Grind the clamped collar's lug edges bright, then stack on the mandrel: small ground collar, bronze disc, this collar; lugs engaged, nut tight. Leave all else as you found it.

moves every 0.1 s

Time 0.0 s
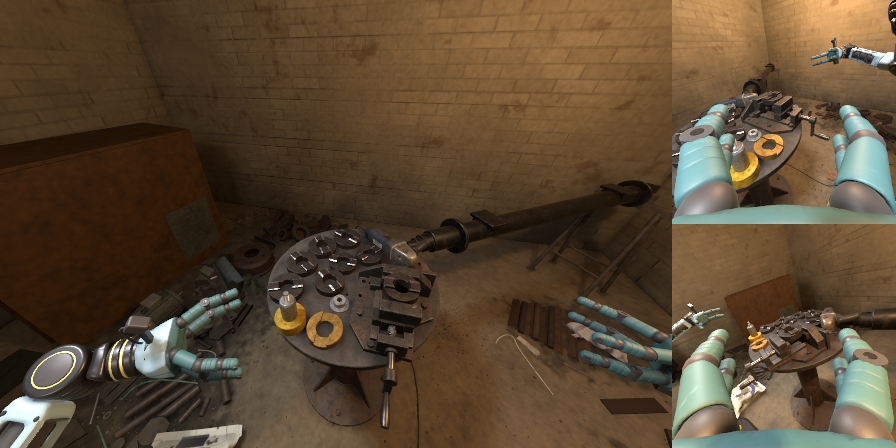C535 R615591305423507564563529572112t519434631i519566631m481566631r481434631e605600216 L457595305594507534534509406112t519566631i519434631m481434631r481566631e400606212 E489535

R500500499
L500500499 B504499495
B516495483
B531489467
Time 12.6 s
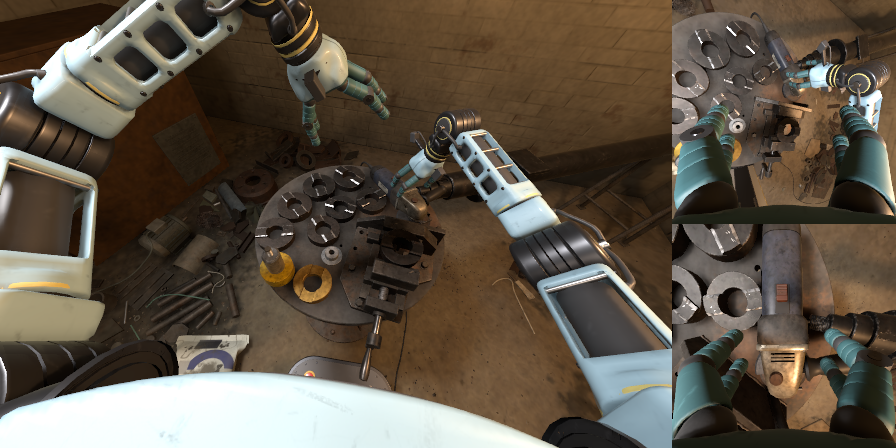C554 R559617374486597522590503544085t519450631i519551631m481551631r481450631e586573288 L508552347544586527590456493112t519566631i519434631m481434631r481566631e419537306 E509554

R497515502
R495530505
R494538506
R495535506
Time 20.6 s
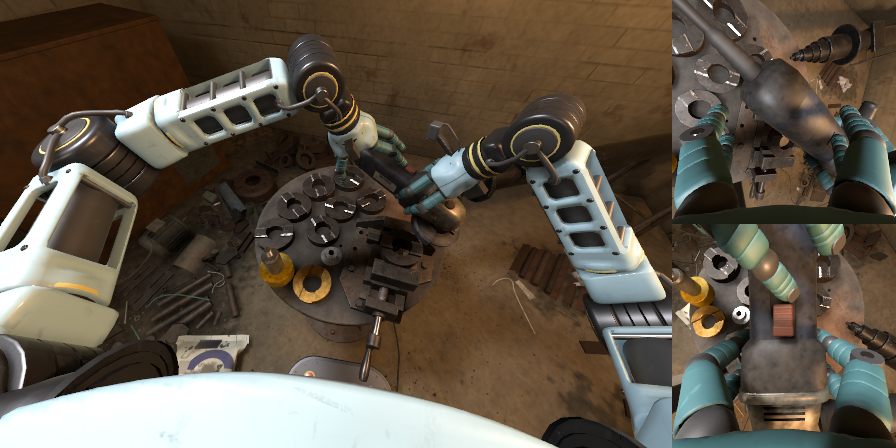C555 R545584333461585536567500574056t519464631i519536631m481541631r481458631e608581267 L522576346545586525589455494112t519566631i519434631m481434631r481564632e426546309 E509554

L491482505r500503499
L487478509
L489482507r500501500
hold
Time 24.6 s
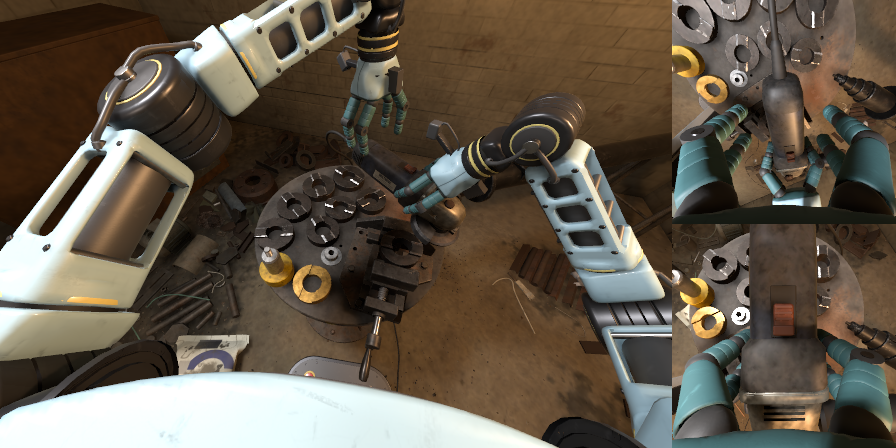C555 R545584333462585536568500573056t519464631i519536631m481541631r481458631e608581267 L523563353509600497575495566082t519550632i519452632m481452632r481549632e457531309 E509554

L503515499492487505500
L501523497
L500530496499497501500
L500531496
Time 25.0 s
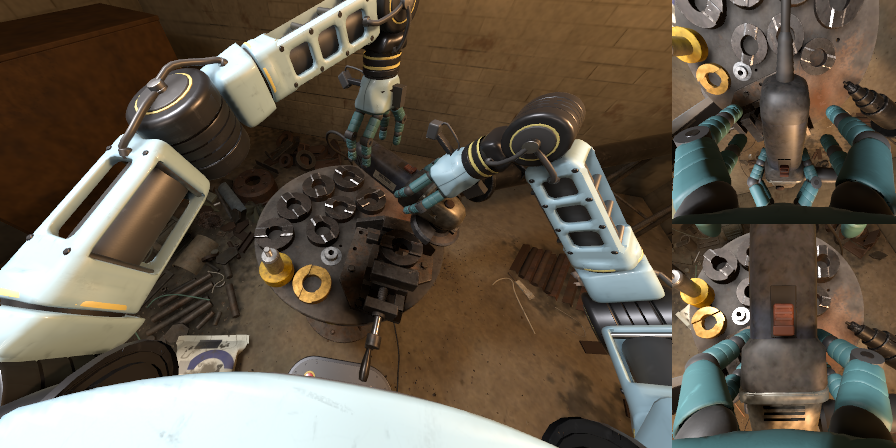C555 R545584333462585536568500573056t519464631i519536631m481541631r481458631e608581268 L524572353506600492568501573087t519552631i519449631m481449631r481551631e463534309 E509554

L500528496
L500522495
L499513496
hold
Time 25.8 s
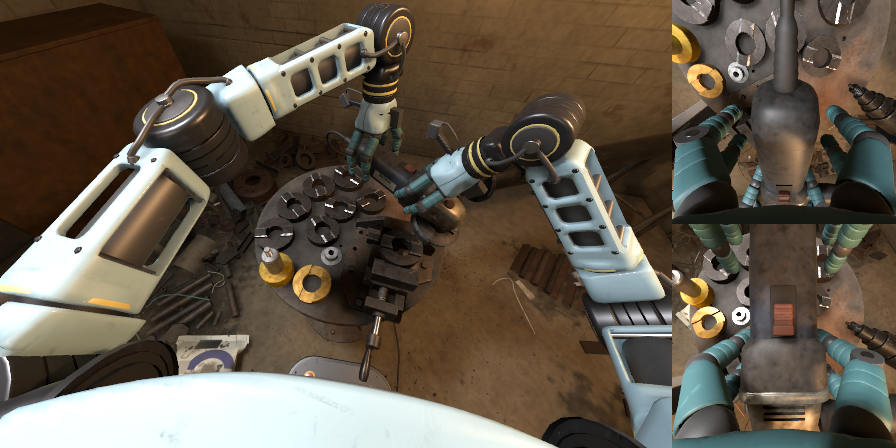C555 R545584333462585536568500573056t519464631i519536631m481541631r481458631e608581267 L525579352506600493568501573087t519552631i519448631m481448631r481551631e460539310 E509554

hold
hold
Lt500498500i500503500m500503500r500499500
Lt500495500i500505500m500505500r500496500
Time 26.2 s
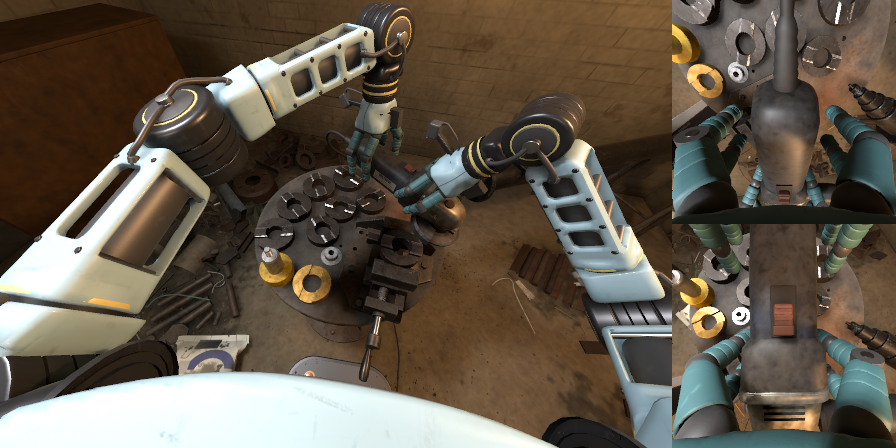C555 R545584333462585536568500573056t519464631i519536631m481541631r481458631e608581267 L525579352506600493568501573085t519551631i519450631m481450631r481551631e460539310 E509554

Li500505500m500505500
Lt500495500i500505500m500505500r500496500
Lt500495500i500505500m500505500r500496500
Lt500495500i500505500m500505500r500496500
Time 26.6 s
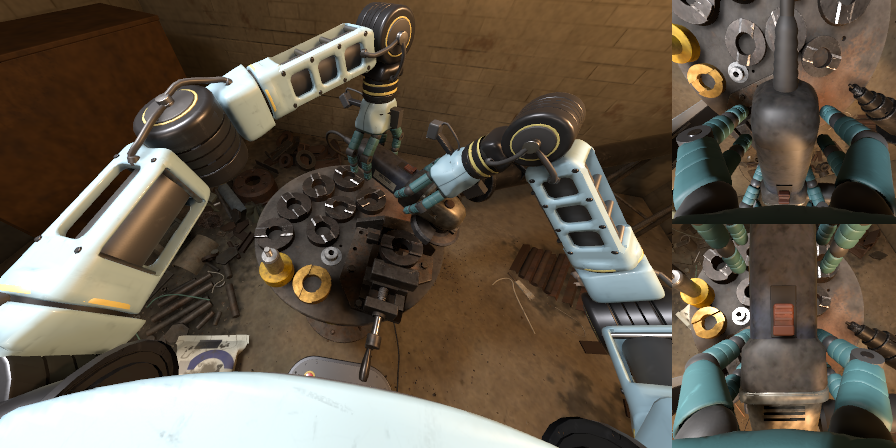C555 R545584333462585536568500573056t519464631i519536631m481541631r481458631e608581267 L525579352506600493568501573072t519544631i519456631m481456631r481546631e460539310 E509554

Lt500495500i500505500m500505500r500496500
Lt500495500i500505500m500505500r500496500
Lt500495500i500505500m500505500r500496500
Lt500495500i500505500m500505500r500496500
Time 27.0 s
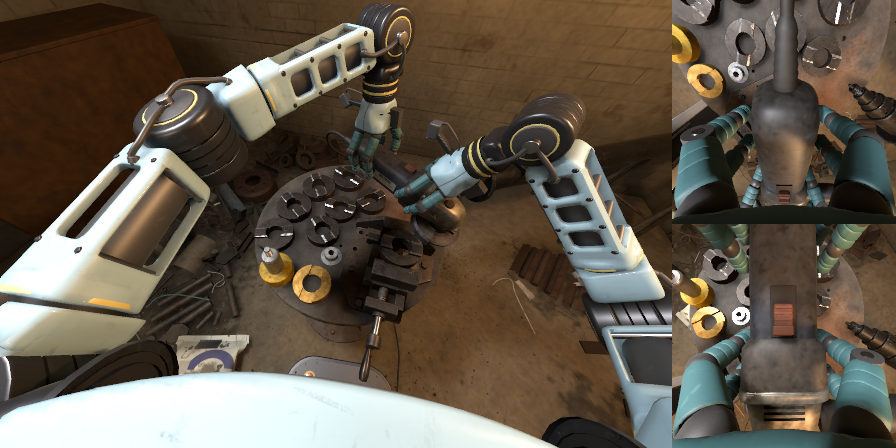C555 R545584333462585536568500573056t519464631i519536631m481541631r481458631e608581267 L525579352506600493568501573061t519538631i519461631m481461631r481542631e460539310 E509554

Lt500495500i500505500m500505500r500496500
Lt500495500i500505500m500505500r500495500
Lt500495500i500505500m500505500r500495500
Lt500501500i500505500m500501500r500495500
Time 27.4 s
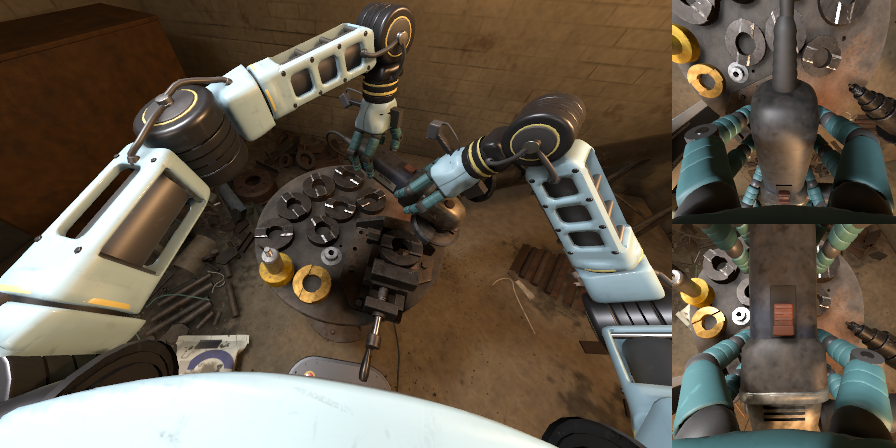C555 R545584333461585536568500573056t519464631i519536631m481541631r481458631e608581267 L525579352506600493568501573053t519534631i519466631m481464631r481537631e460539310 E509554

Lt500501500i500500501m500499500r500495500
Lt500492499i500510499m500511499r500489499
Lt500480495i500527493m500528493r500473494
Lt500471491i500541483m500542484r500458485
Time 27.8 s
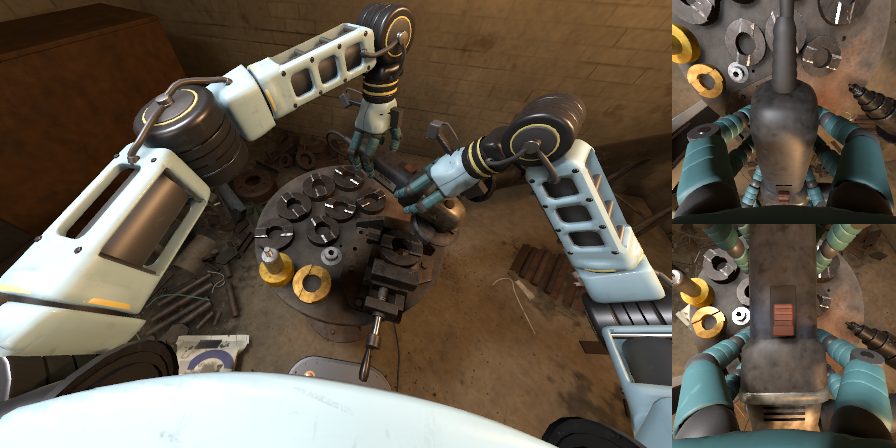C555 R545584333461585536568500574056t519464631i519536631m481541631r481458631e608581267 L525579352506600493568501573049t519533631i519467631m481466631r481535631e460539310 E509554

Lt500471491i500542482m500543483r500457483
Lt500472491
hold
hold
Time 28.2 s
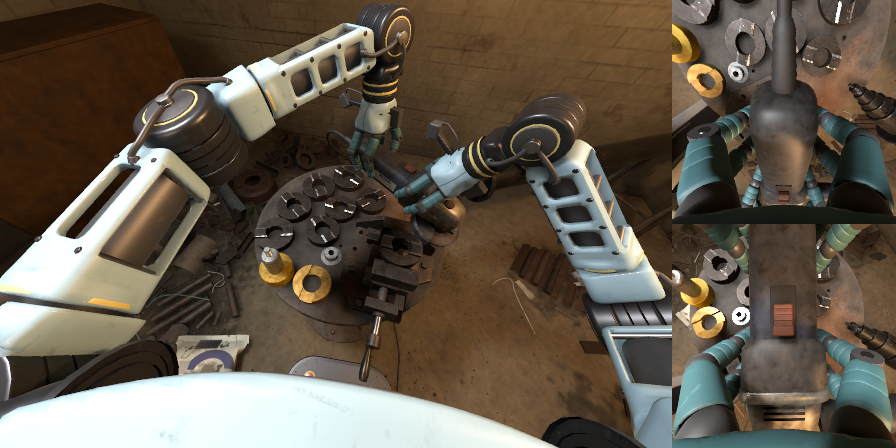C555 R545584333461585536568500574056t519464631i519536631m481541631r481458631e608581267 L525579352507599492568501573048t519532631i519468631m481466631r481534631e460539310 E509554

hold
hold
hold
hold
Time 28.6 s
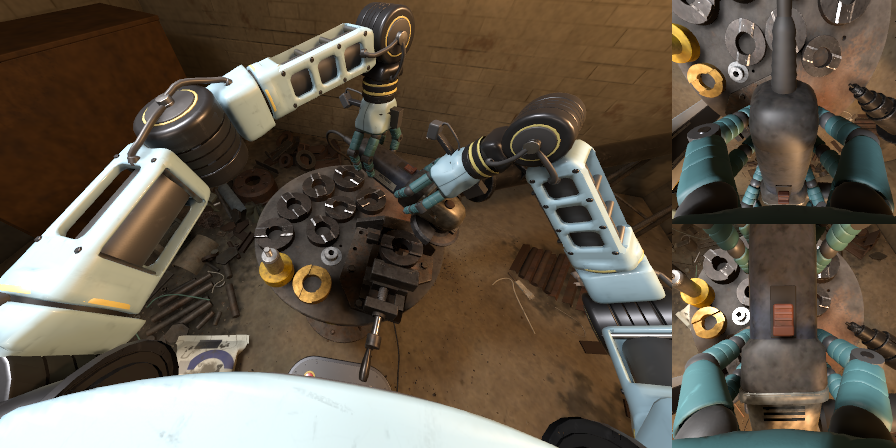C555 R545584333461585536568500574056t519464631i519536631m481541631r481458631e608581267 L525579352507599492568501573048t519532631i519468631m481466631r481534631e460539310 E509554

hold
hold
hold
hold
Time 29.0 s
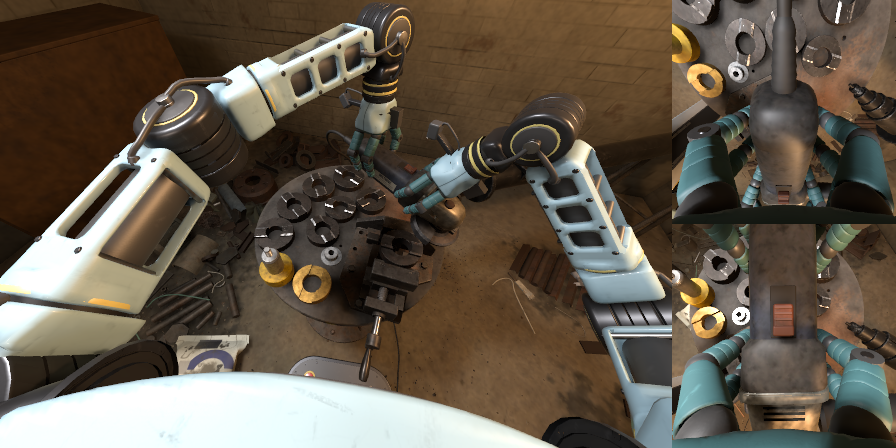C555 R545584333461585536568500574056t519464631i519536631m481541631r481458631e608581267 L525579352507599492568501573048t519532631i519468631m481466631r481534631e460539310 E509554

hold
hold
L498499497
hold
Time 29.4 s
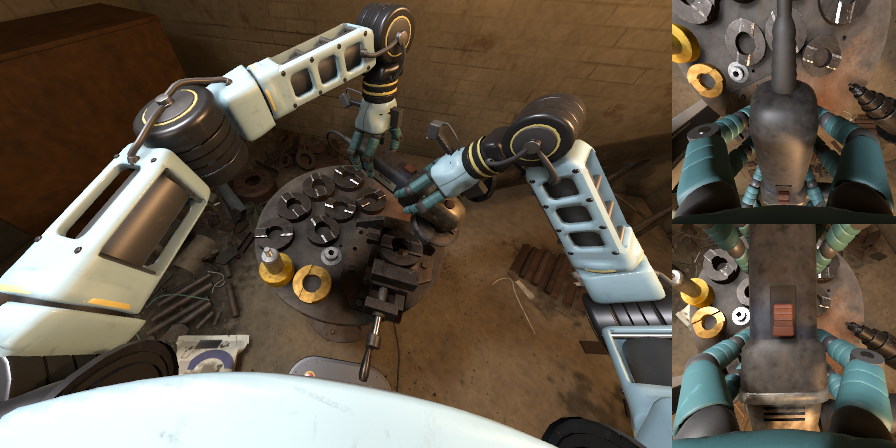C555 R545584333461585536568500574056t519464631i519536631m481541631r481458631e608581267 L525579352507599492568501573048t519532631i519468631m481466631r481534631e460539310 E509554

hold
hold
hold
hold
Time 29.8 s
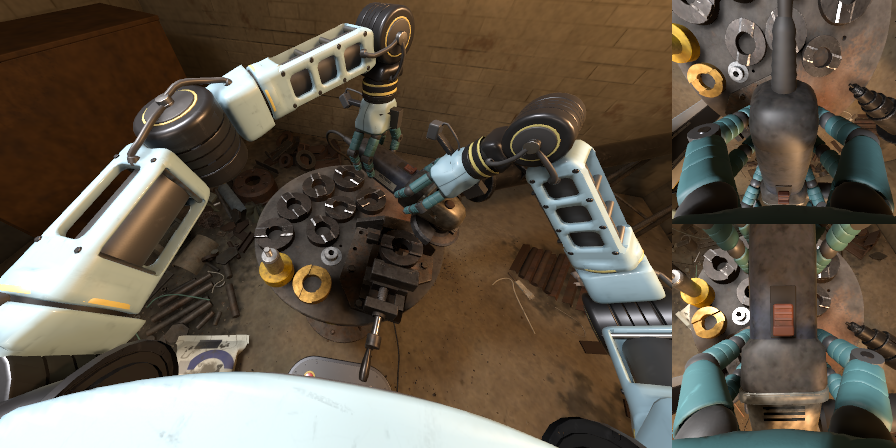C555 R545584333461585536568500574056t519464631i519536631m481541631r481458631e608581267 L525579352507599492568501573048t519532631i519468631m481466631r481534631e460539310 E509554

hold
hold
hold
hold
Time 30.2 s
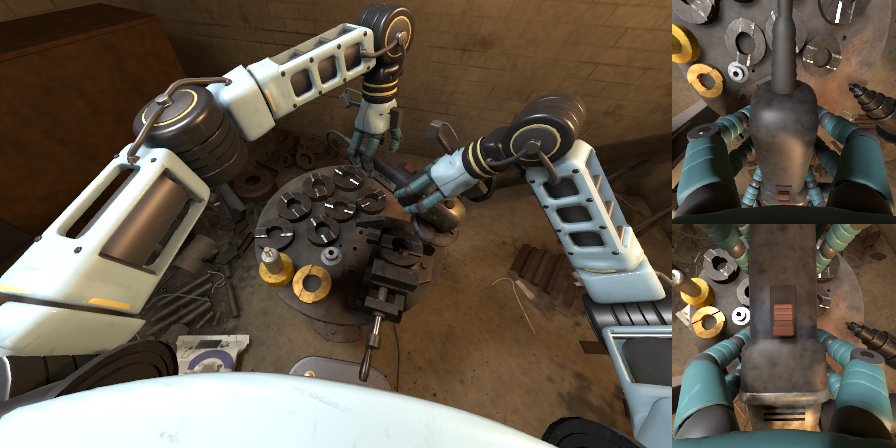C555 R545584333461585536568500574056t519464631i519536631m481541631r481458631e608581267 L525579352507599492568501573048t519532631i519468631m481466631r481534631e460539310 E509554

hold
R496493499504505500500 L498496501504505499500
R493493500507510499500 L499493506507510499500
R490492500510514498500i501459485m501456487r501543488 L499490508510514498500
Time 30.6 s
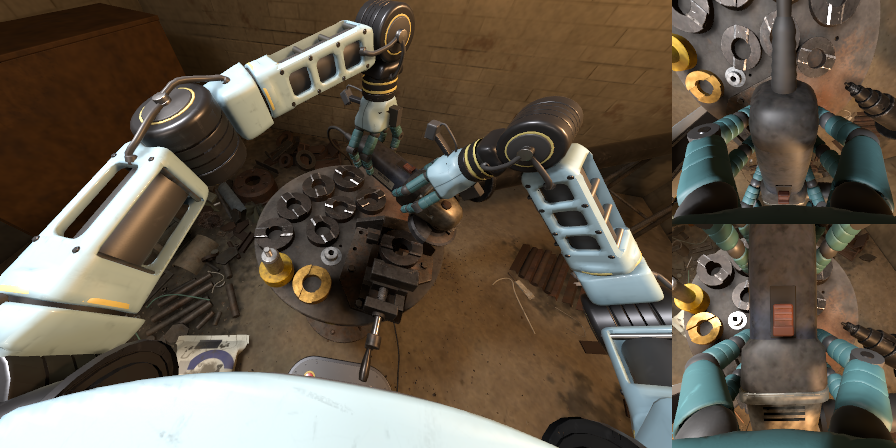C555 R544583334465584542573496569056t519464631i519536631m481541631r481458631e608581267 L525578354507600496573497568048t519532631i519468631m481466631r481534631e460538310 E509554

R489492500511516498500 L500490508511516498500
R489492500511516498500 L500489507511516497500
R489492500511516498500 L500489506511516497500
R489492499511515498500 L501489505511516497500
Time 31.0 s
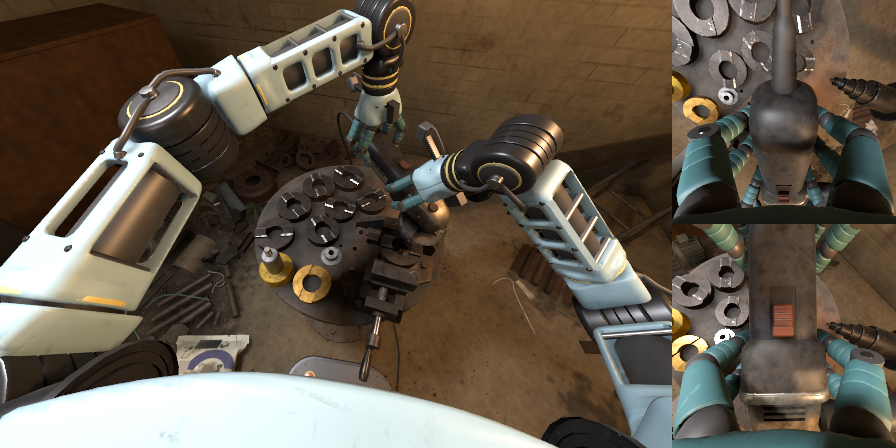C555 R541582335477578558584486552056t519464631i519536631m481541631r481458631e606582268 L525575358510599507584487552048t519532630i519468631m481466631r481534631e458537310 E509554

R489492499511515498500 L501488504511516498500
R489492498511515498500 L501488502511516498500
R488492498511516498500e491495513 L501487501511516498500
R488493498511516498500e491489516 L502487500511516497500
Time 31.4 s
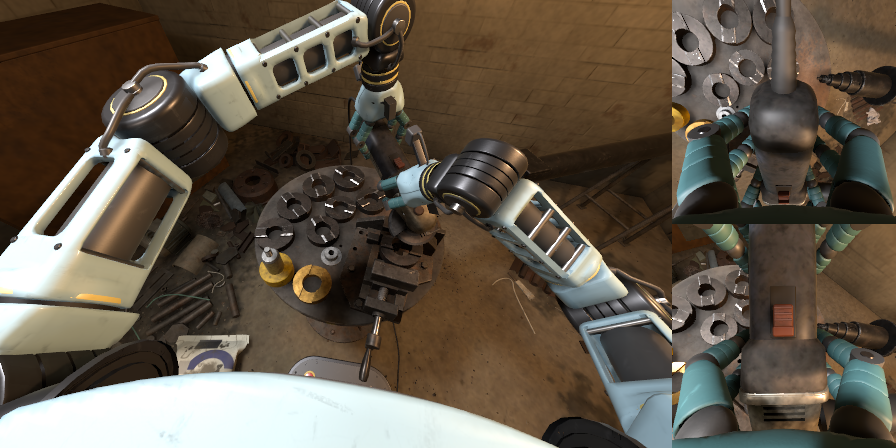C555 R537581336491570570592478533056t519464631i519536631m481541631r481458631e603582271 L526572360515597517592480533048t519532630i519468631m481466631r481534631e455535311 E509554

R488493498512516497500e492485518 L501487499512516497500
R488495498511516497500e490486519 L501489498512516497500
R489496498510515498500e488486518 L501491497511515497500
R490499497509513498500e489490515 L501495496509513498500
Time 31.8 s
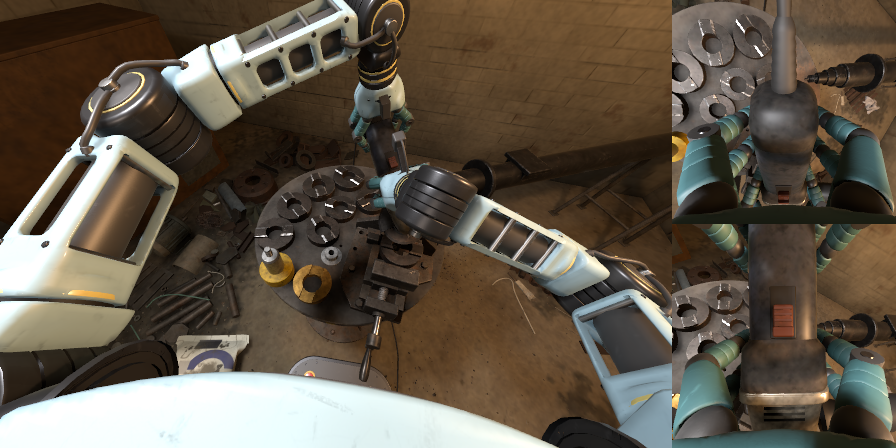C555 R534581336507561579595473513056t519464631i519536631m481541631r481458631e599578278 L527568360522594526596474513048t519532630i519468631m481466631r481534631e450535311 E509554

R492501497507510498500e490494511 L501499496507510498500
R494505497505506499500e495494507 L500504496505507499500
R496508497503504499500e500492505 L500508496503504499500
R498512498e506491502 L500513497
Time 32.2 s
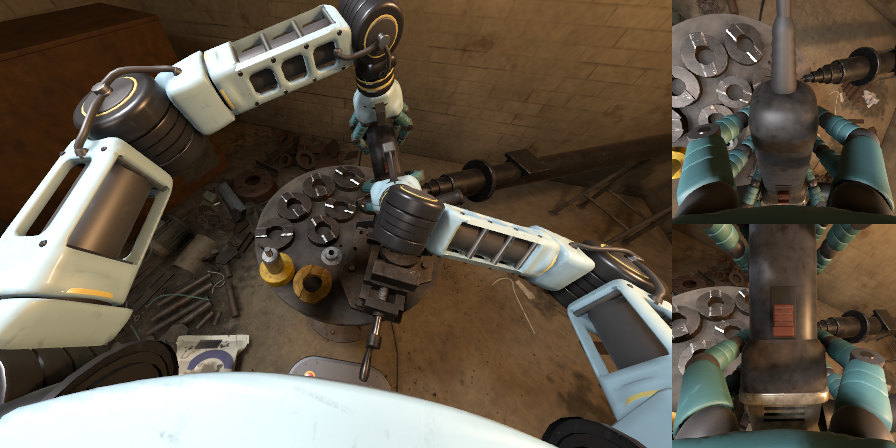C555 R533584336514556581596471503056t519464631i519536631m481541631r481458631e597575281 L528570360525592529596473503048t519532630i519468631m481466631r481534631e446536311 E509554

R499514498e507490501 L500516497
R500510498e506492500 L499513497
hold
R499497497
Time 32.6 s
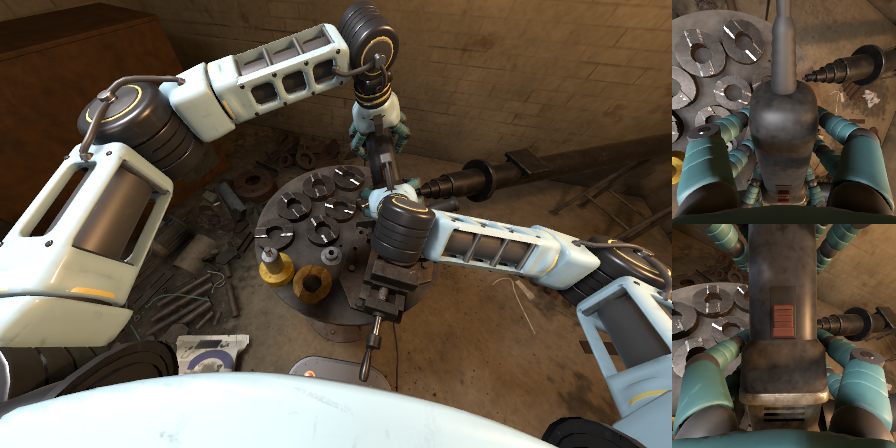C555 R533588336514556581596471503056t519464631i519536631m481541631r481458631e598573281 L528575360525592529596473503048t519532630i519468631m481466631r481534631e445538312 E509554

hold
hold
hold
hold
